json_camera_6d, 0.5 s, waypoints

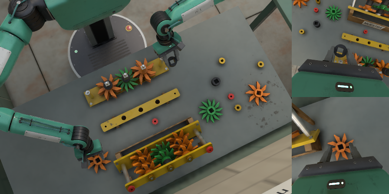R -228 285 1272, 17 61 78, -94 34 -6, 57. L 112 -156 1206, 26 57 78, -86 51 -9, 40. Base. Camera 1367, 1 -17 -99
{"right": {"position": [-0.228, 0.285, 1.272], "rotation": [0.300, 0.719, -0.627, -0.939, 0.337, -0.064], "gripper": 0.057}, "left": {"position": [0.112, -0.156, 1.206], "rotation": [0.448, 0.646, -0.618, -0.856, 0.510, -0.087], "gripper": 0.040}, "base": [0.000, 0.000, 0.000]}

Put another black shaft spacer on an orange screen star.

{"right": {"position": [-0.229, 0.285, 1.272], "rotation": [0.300, 0.719, -0.627, -0.939, 0.337, -0.063], "gripper": 0.057}, "left": {"position": [0.001, -0.152, 1.205], "rotation": [0.498, 0.616, -0.611, -0.820, 0.564, -0.099], "gripper": 0.001}, "base": [0.000, 0.000, 0.000]}
